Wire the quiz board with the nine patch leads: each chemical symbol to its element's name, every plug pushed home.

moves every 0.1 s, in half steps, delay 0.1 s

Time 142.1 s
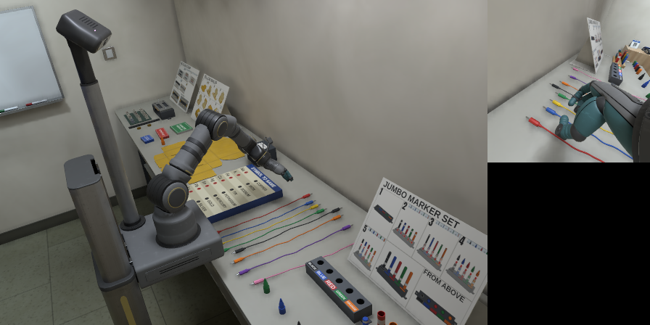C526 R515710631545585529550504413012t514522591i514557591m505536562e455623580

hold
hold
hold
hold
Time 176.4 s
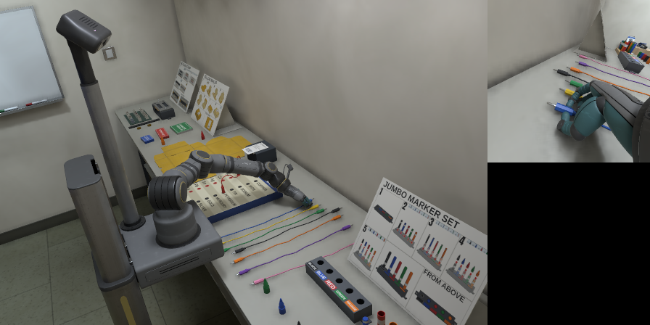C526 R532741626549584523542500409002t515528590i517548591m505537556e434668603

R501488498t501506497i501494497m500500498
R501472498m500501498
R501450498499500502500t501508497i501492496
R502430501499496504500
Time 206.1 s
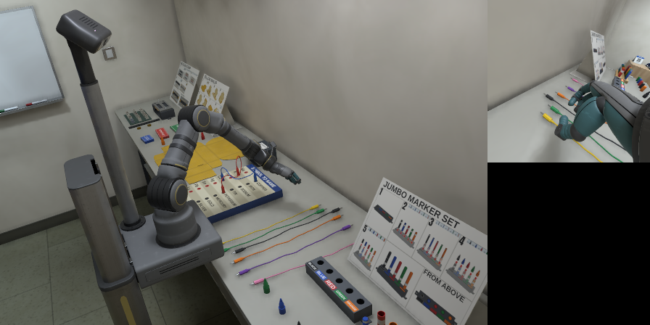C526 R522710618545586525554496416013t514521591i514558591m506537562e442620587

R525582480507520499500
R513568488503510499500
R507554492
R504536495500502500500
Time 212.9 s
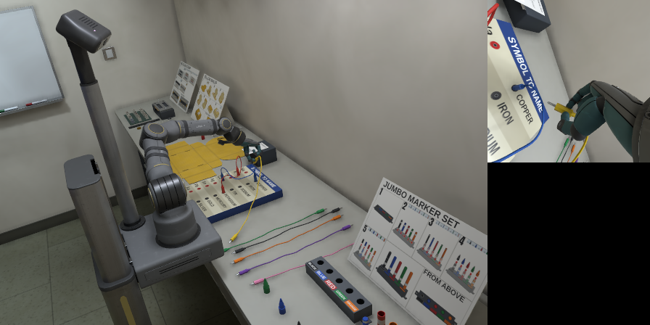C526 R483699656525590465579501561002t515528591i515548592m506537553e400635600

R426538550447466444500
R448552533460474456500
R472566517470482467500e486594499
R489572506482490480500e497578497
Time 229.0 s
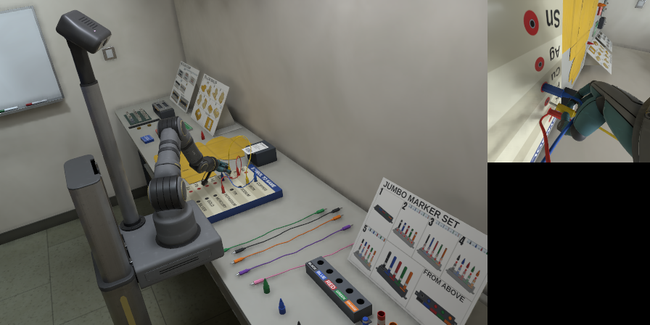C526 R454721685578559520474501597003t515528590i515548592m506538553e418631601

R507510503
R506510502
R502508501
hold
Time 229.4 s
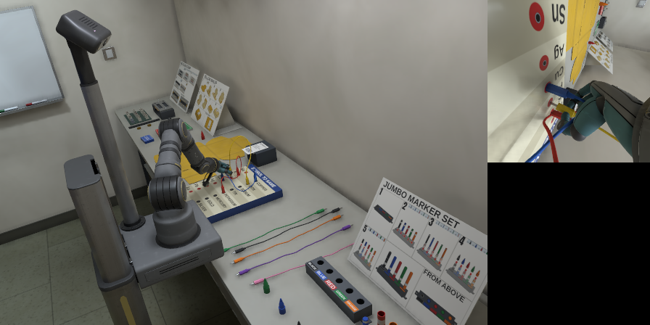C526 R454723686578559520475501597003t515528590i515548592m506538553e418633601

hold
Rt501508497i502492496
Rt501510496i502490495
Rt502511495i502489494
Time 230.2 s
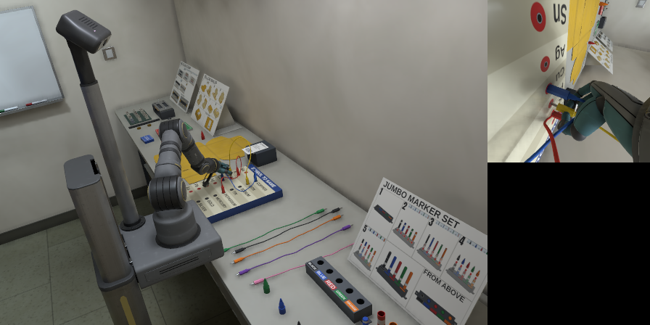C526 R454723686578559520474500597002t514528590i516547592m506538553e418633602

R500500496500500504500t503517491
R496502494499500508500i504483489
R496506494498500510500
R498512495496500511500
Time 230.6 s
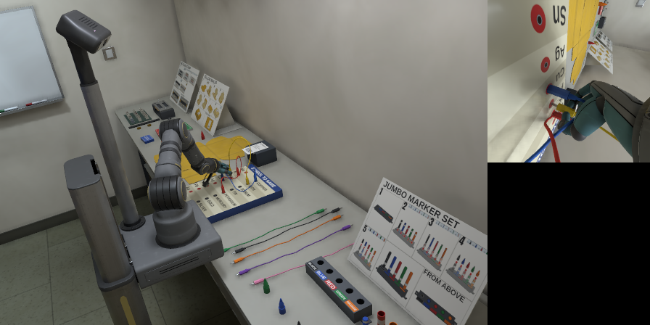C526 R454724686577560520475500597002t514529590i515548592m506538553e418633601

R500518496
R500520496498498506500
R500518496499490502500
R500516496499480502500
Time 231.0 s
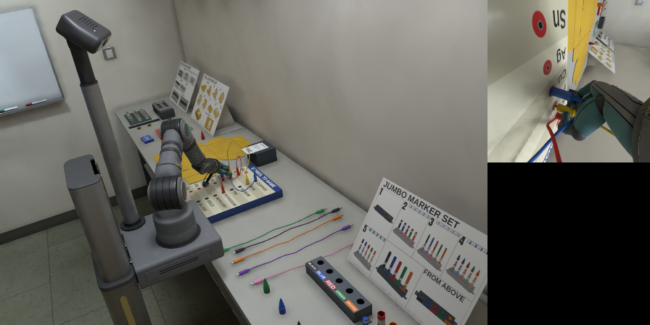C526 R454725686575564520475500597002t514529590i515548592m506538553e420633601

R500516496499474502500
R501516496499470502500
R502516494497468501500
R502516494497466501500
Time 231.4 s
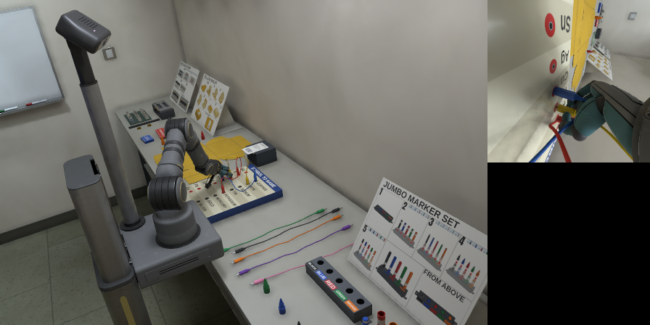C526 R453726686572564528464499593002t513529590i515548592m506538553e424632601

R501516496498466499500
R502512494500468500500
hold
R501512496497486501500
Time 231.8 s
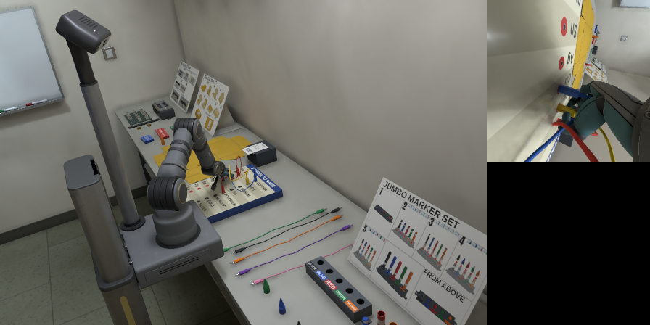C526 R453727686566564540448500585002t513529590i515548592m506538553e432632599

hold
hold
hold
hold
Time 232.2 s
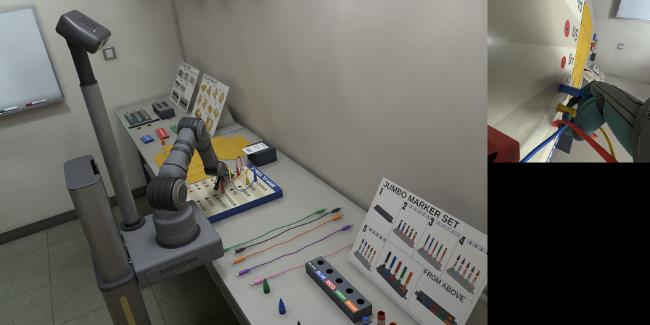C526 R453727686563564544443500582002t514529589i515548592m506538553e435632598

hold
hold
hold
hold
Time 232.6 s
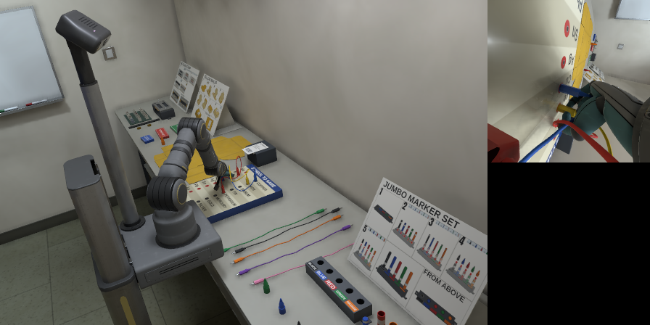C526 R453727686563564544443500582002t514529589i515548592m506538553e435632598

R501506496t503515492i504484489
R501500496t502507497i502492494m500499503
R501498496t501497501i500504498m500499507
R501496496t500493501i499509499m500500507
R498484495500500500500t500492502i499509500m500500504
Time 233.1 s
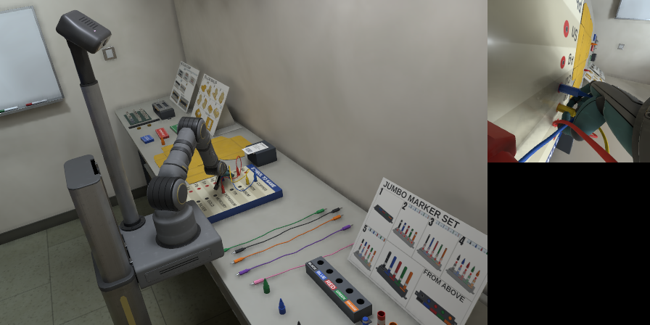C526 R453727686563564543443500582003t514528590i515551591m506537557e435632598

R492466493t500493501m499500503
R482446486t500498500m499500503
R470428477i499500500m500500503
R460408471i500499500
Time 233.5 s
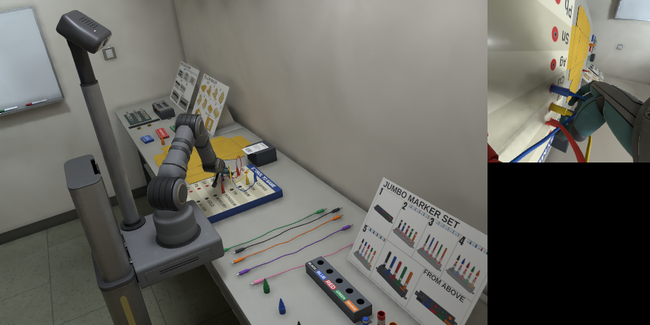C526 R451722685563564543443500582014t514521591i514558592m505537561e434628597

R457390468
R465372473505504504500
R478360480512508507500
R493352484522518515500
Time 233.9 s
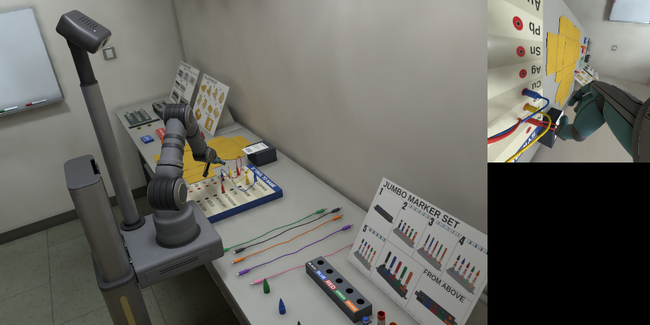C526 R445704680563564544444499583013t514522590i514557592m505537563e428615589

R509350484531528525500
R535362467535540536500
R565382446537552543500
R593420423536564549500
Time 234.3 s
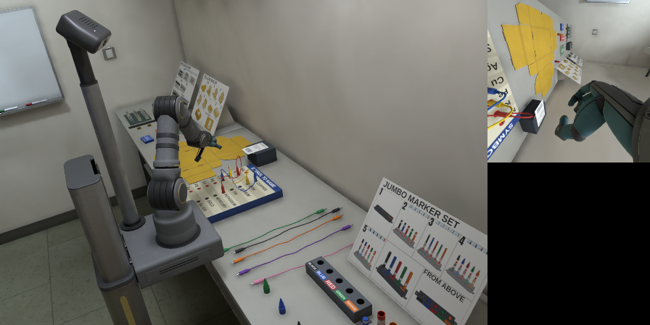C526 R447682677561566544459478589013t514522590i514557592m505537563e425604576

R614456408533574552500
R627482398533580556500
R630492395537584558500
R631496393542588556500
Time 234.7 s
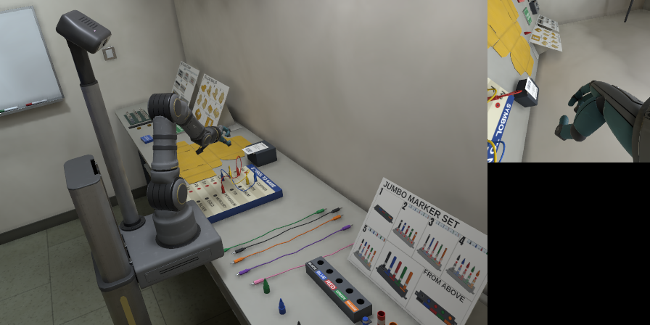C526 R464674663556575535505455589013t514522590i514557592m505537563e425598566

R629500394546590553500
R626506395549592550500
R623510396550592548500
R623520398551594544500
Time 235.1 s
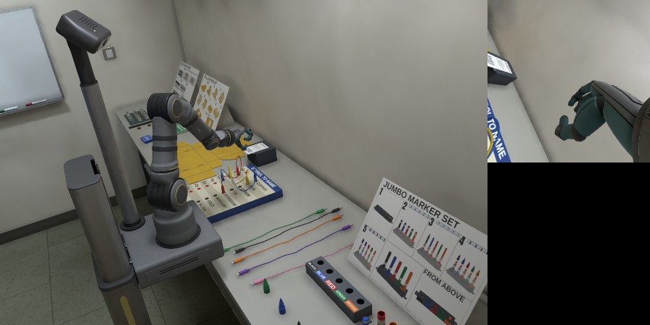C526 R483674646548583530557445561013t514522590i514557592m505537563e426597561

R621532398551594540500
R617546401552596538500
R614558404550596535500
R611574405551598533500
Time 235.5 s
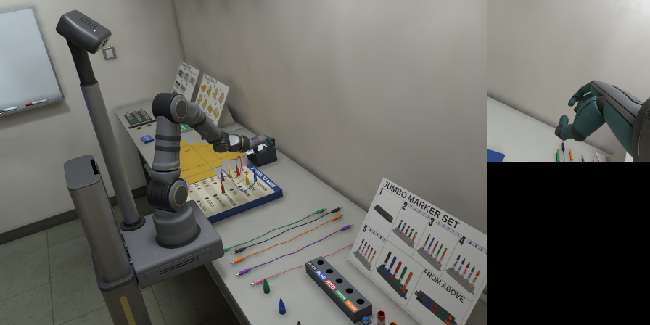C526 R501679631544585531587452508013t514522590i514557592m505537563e429598563

R607586409550598531500
R600600413547598528500
R593610419544594524500
R580618429539588520500
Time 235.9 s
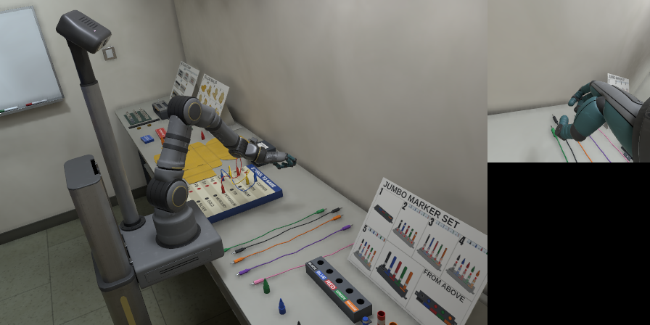C526 R518693617546584530582473450013t514522590i514557592m505537563e438604571

R567622441534578518500
R553618454528566516500
R538610465523556513500
R525598476517540511500
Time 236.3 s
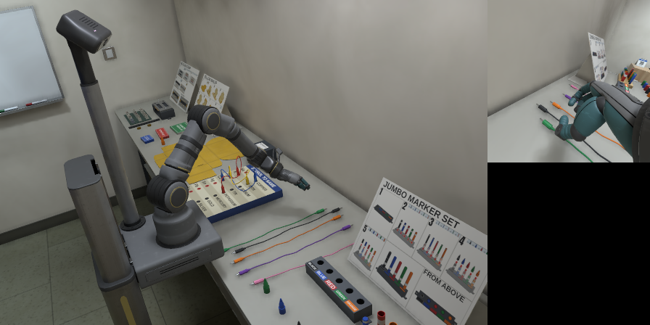C526 R528712608549583525556492417013t514522590i514557592m505537563e451616578

R515586484512528509500
R510570491
R507556494
R503536497
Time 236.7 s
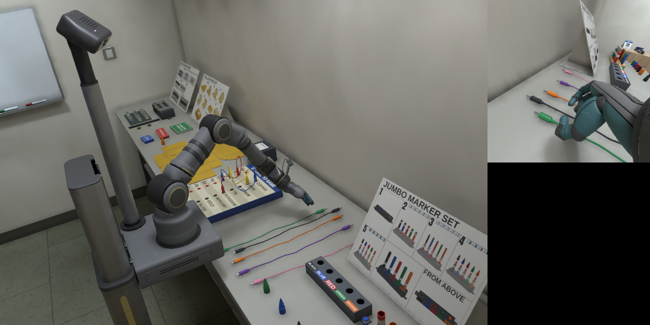C526 R531725605549584523542500409013t514522590i514557592m505537563e458627582

hold
R501506498
hold
hold
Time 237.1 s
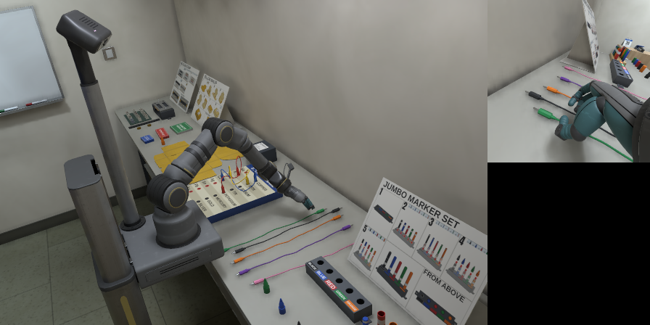C526 R531729605549584523542500409013t514522590i514557592m505537563e459630583

R512508503
R525518508
R538532513
R543540515
R540544514
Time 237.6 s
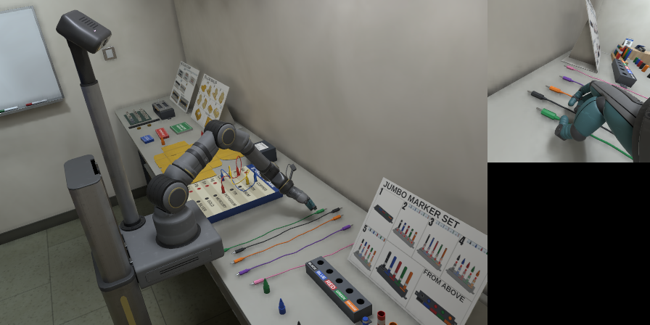C526 R534731606549584523542500409013t514522590i514557592m505537563e461634583

R530544510
R519540506
R511532504
hold
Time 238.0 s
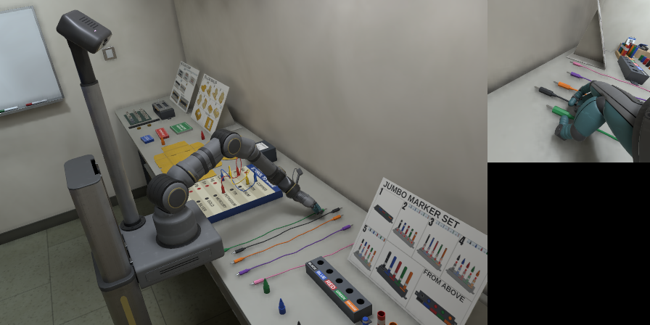C526 R540738608549584523542500409013t514522590i514557592m505537563e464643584

hold
hold
R501502498
hold
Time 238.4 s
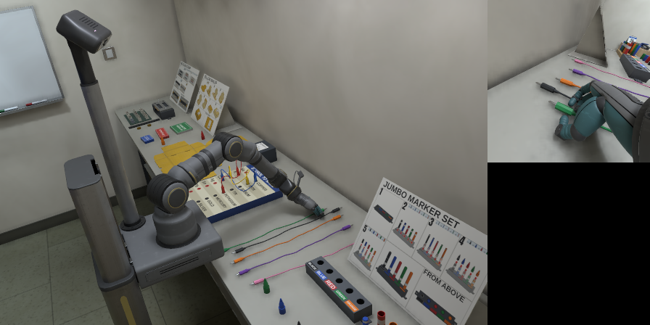C526 R540740608549584523542500409013t514522590i514557592m505537563e465646584

Rm500499500
hold
hold
Rm499500500
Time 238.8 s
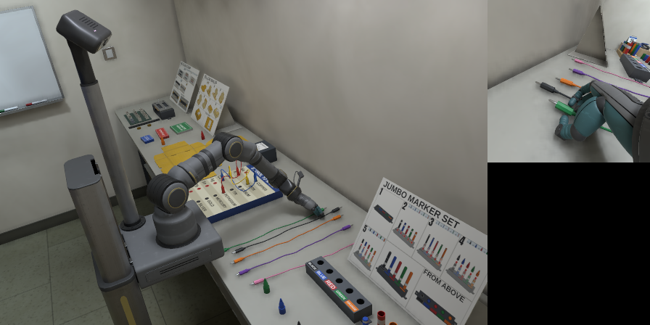C526 R540741608549584523542500409013t514522590i514557592m505536562e465646584

hold
hold
Rt501505500i501495500
Rm501500500
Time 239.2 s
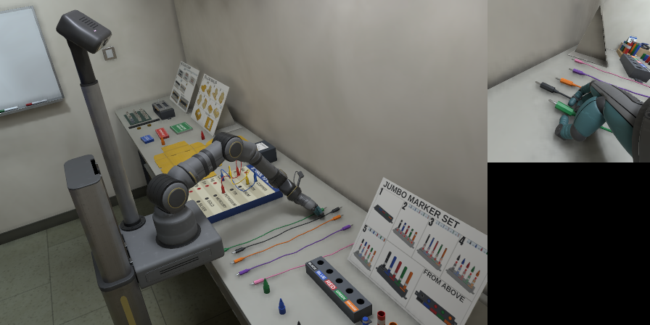C526 R540741608549584523542500409012t514522590i514557592m505536562e465646584

Ri500495500
Ri500495500
Rt500501500i500495500
Rt500501500i501495500
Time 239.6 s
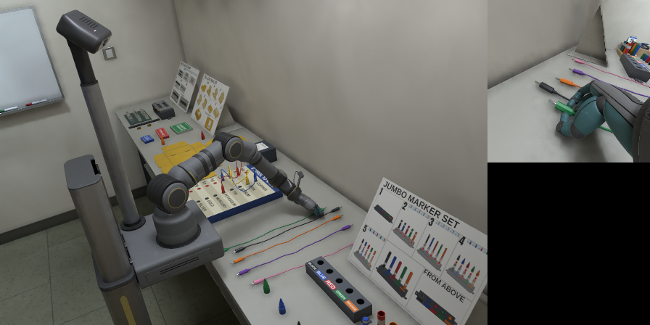C526 R540741608549584523542500409005t515526590i515552592m506536562e465646584

Rt499498500i500499500
Rt500503498i501496497m500500499
Rt501507497i502492496m500500498
Rt501510496i502490495m500500497
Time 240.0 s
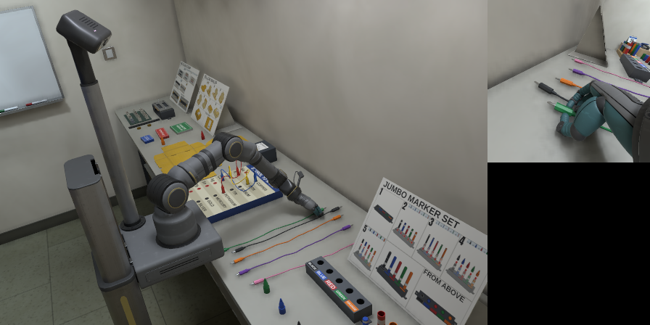C526 R540741608549584523542500409004t514526591i515549592m506536562e465646584

hold
Rt501509496m500500497
hold
Ri501491496m500500497
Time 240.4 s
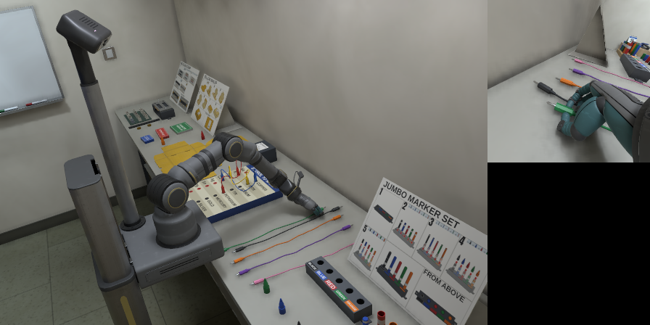C526 R540741608549584523542500409002t514527590i516547591m506536559e465646584

hold
hold
Rt502510496i500491495m500500497
Rt502511495i500490494
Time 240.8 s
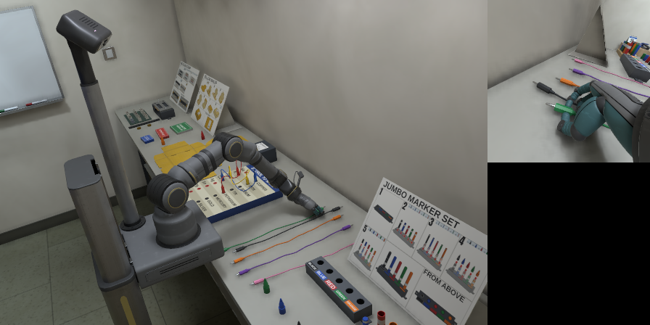C526 R540741608549584523542500409002t514527590i518547592m506536556e465646584

R500488500t502515492i500486491
R500474500t502516492m500501499
R501450498
R501430498499496502500
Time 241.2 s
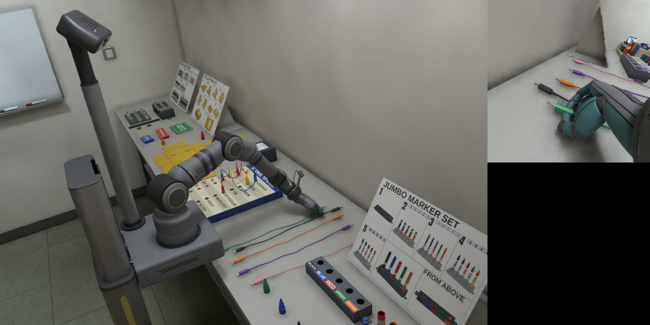C526 R540739608549584523542500409001t514528590i516547592m506536553e464645584

R501404498494486510500i503485491
R503384499488474519500
R496364505483460527500
R483356515475446535500
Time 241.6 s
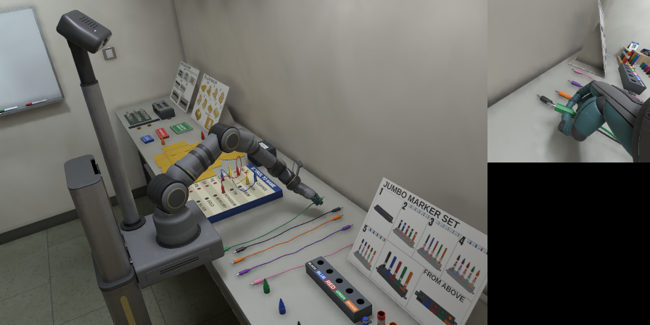C526 R540726608544587523547500412002t513528590i516547592m506537553e463634580

R454366535467434540500
R424388556457424543500
R396418577449418542500
R381444588442414537500
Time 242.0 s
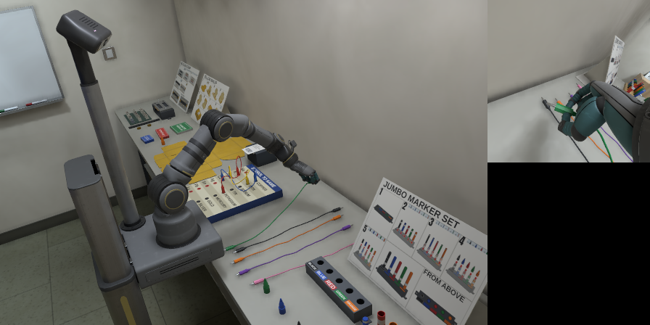C526 R534706613519596519573499432002t513528590i516547592m506537553e460619571

R372466593436412530500
R370478594432410524500
R367488595429412517500e460516562
R364496596428412508500
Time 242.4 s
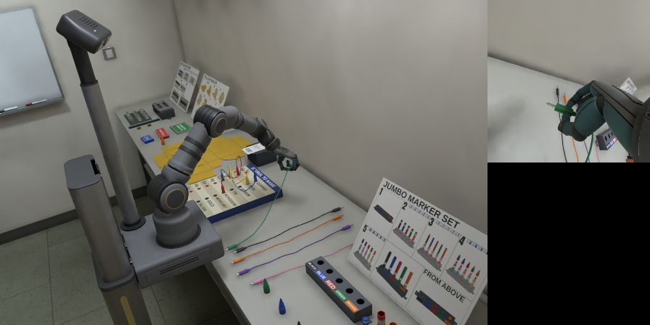C526 R514699626499599489596498473002t513528590i516547592m506537553e455617574

R360502597428412497500
R356506595431412490500
R352508594436416483500
R352512594442422477500
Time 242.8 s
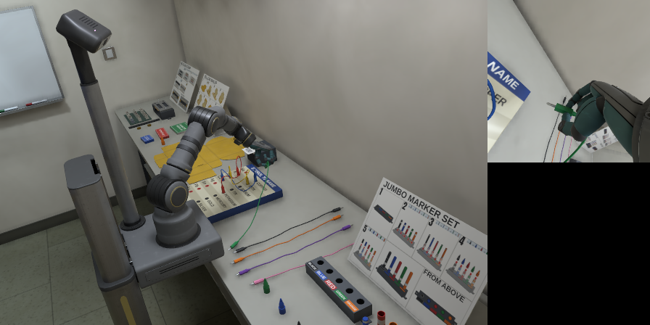C526 R493698641512588453598499522002t513528590i516547592m506537553e447621585

R357520587450430474500
R368528581458440475500
R399548559470454477500
R436572537481468484500
